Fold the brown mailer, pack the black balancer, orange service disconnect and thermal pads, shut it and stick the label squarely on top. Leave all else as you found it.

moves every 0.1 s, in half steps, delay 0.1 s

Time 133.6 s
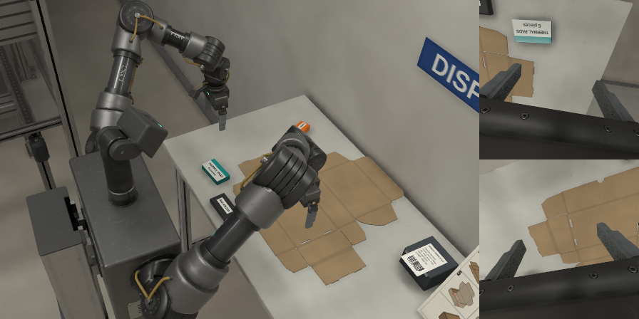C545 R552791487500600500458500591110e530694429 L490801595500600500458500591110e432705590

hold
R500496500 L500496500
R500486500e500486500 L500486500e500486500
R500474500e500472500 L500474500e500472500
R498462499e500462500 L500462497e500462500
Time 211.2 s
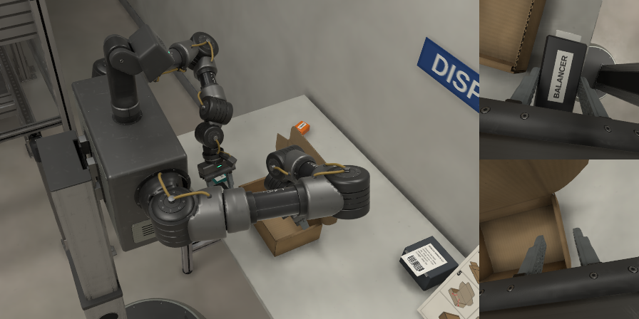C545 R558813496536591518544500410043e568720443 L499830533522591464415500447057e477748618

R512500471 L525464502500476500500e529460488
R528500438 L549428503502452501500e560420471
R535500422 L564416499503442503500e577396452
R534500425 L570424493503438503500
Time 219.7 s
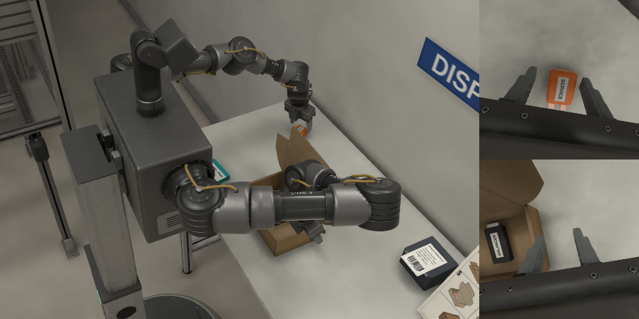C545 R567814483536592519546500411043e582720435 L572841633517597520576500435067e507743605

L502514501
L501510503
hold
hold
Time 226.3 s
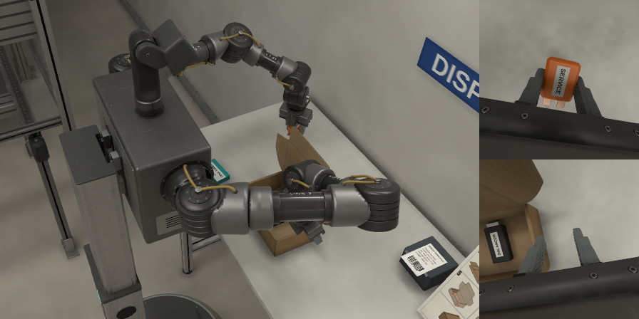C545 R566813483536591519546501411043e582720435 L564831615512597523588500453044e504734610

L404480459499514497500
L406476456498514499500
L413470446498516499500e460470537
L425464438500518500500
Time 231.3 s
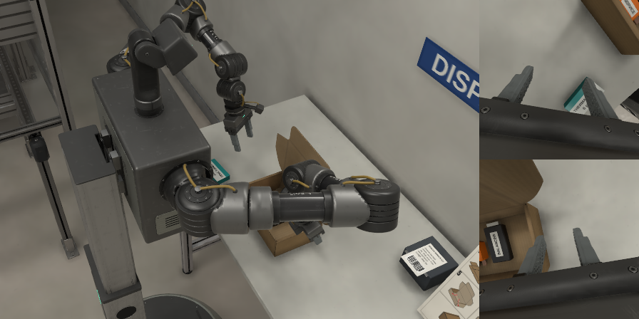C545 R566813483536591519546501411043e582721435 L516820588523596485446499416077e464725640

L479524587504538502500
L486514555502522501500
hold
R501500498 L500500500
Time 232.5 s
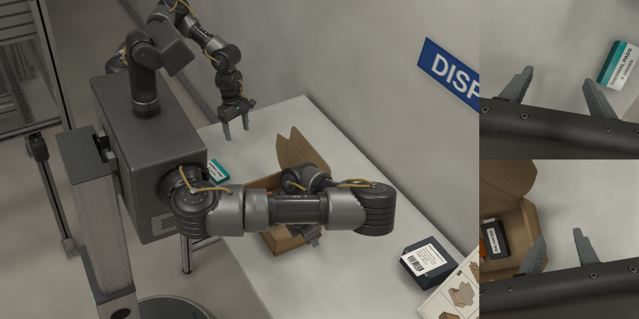C545 R562814479535592518545500411043e576721430 L509826602517597480426499433077e450726640

R490494492 L492494493 B444501475
B445501475
L503502503500502500500 B451501477
B459501482
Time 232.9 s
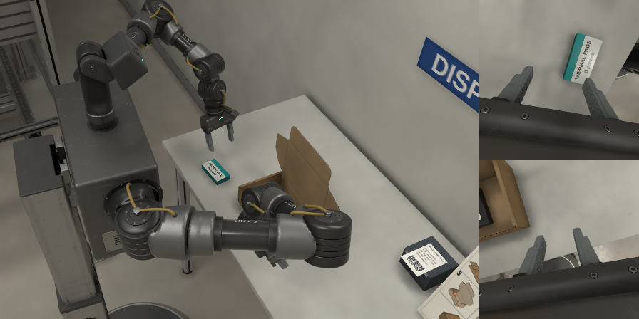C545 R541813461537591516539501408043e550721410 L496825587516597479422500438077e440726630

L503504503 B473501488
B488500495
R505504504
hold
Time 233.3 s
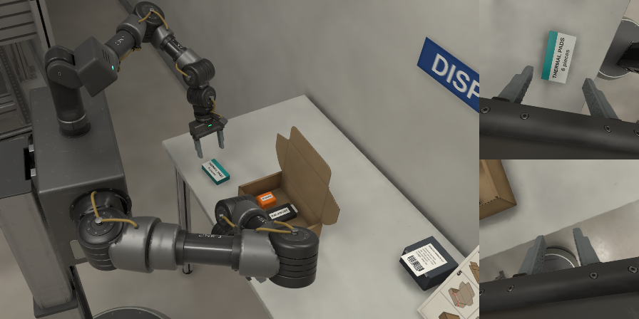C545 R525813450538591514534501406043e536721401 L487825578515597479418500443077e435726624

hold
hold
hold
hold
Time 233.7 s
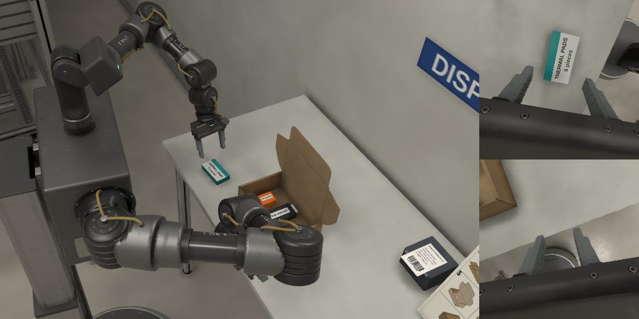C545 R527814451538592514534500406043e536721401 L488825579515597478418499443077e435726624

hold
hold
hold
R530482519499498502500
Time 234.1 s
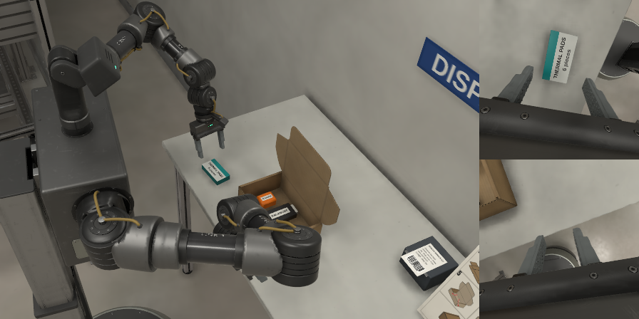C545 R526813451538591514534501406043e536721401 L488825579515597479418500443077e435726624

R558462538501496504503
R570456544502492507500
R574456545504488507500
R572458544503486511500
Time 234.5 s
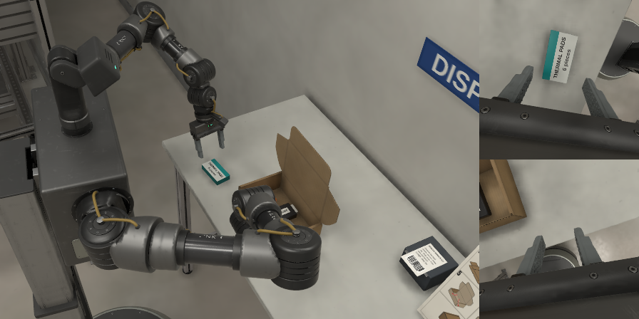C545 R536807457535593516537502407046e535717397 L488825579515597478418500443077e435726624

R572458544502484513503e496474493
R570458544504482516500e498474508
R570458544504482516500
R571458542504482514500
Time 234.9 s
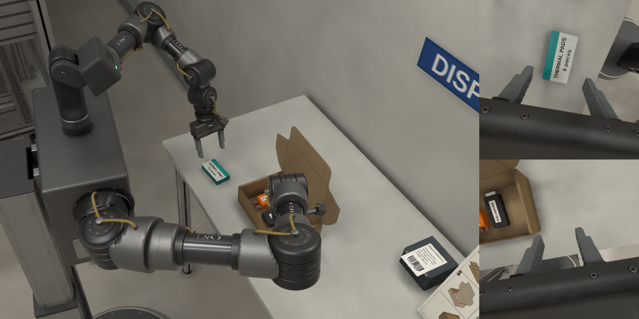C545 R550800466525595520546507411049e534712395 L488825579515597478418500443077e435726624

R571458542502484513500
R571456542502486513500
R567458541503488509500
R541474525501492504500
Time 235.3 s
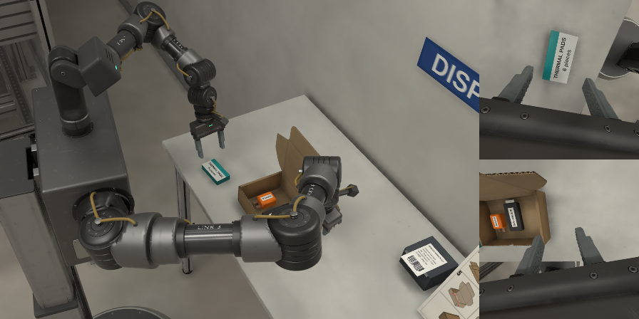C545 R568789476509596525557516419049e535708405 L488825579515597479418500443077e435726624

R514492508
hold
R499500496
hold
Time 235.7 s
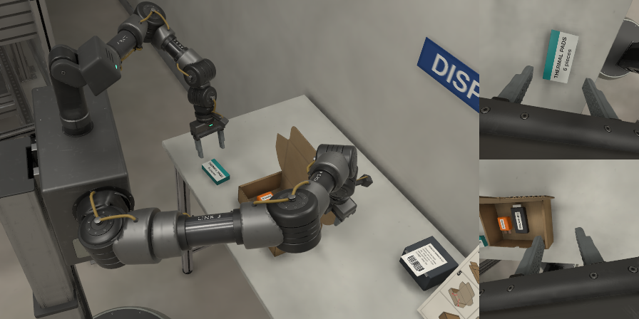C545 R573786480506596526559517421049e535706411 L488825579515597478418500443077e435726624

hold
hold
R499500502
hold
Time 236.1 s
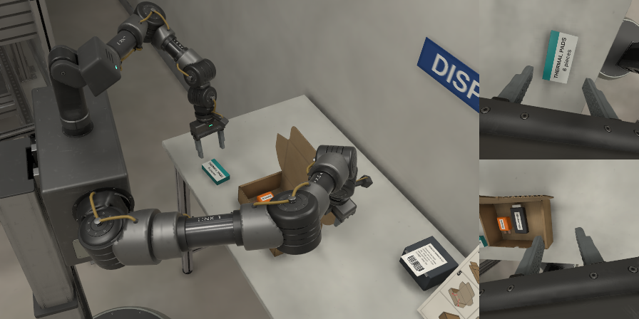C545 R573786479506596526559517421049e535706411 L488825579515597478418500443077e435726624

hold
hold
hold
hold
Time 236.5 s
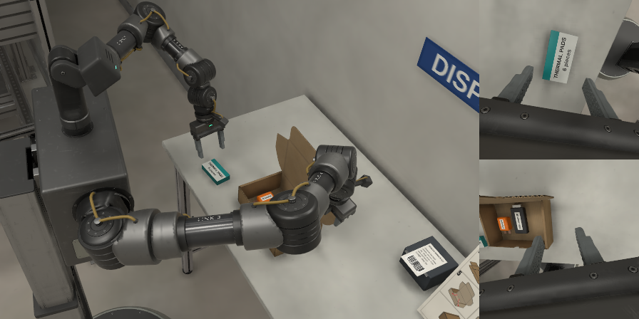C545 R573786479506596526559517421049e535706411 L488825579515597478418500443077e435726624

R498500499502500501500
hold
hold
hold
L504534493
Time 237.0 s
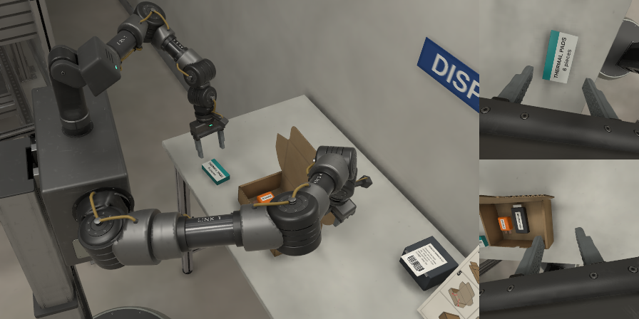C545 R573786479506596527559518421049e535707410 L488825579515597478418500443077e435726624

L508568486
R502500501 L510580482
L511576483
L508556486
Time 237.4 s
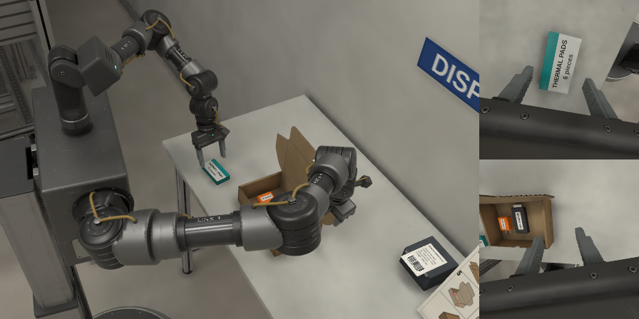C545 R573786479506596527559518421049e535707410 L489837576514597478418499443077e439734622

L505532491
L501514496
L501508498
hold
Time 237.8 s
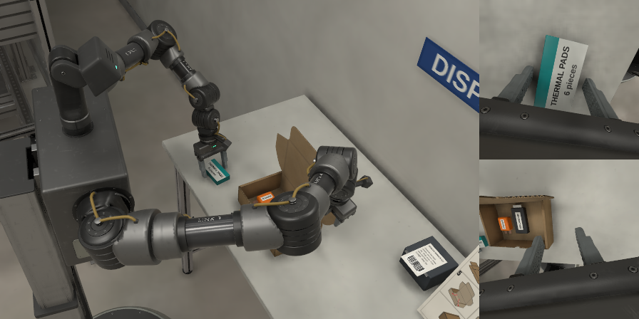C545 R573786479506596527559518421049e535707410 L491845574515597478418499443077e443740620

hold
L500498500500500500460
L500498500500500500460
L498500499500500500460
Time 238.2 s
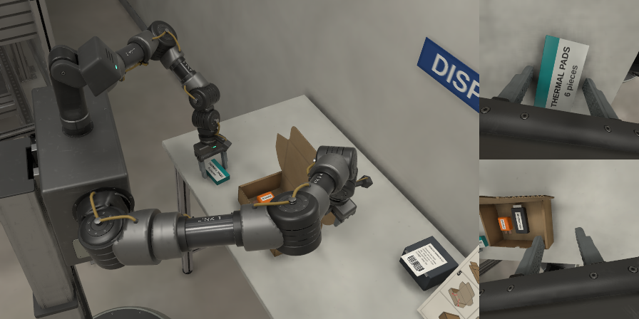C545 R573786479506596527559518421049e535707410 L491846574515597478418500443077e443740620

L498500499500500500460
L500500500500500500460
L500500500500500500490
L500498500500500500490
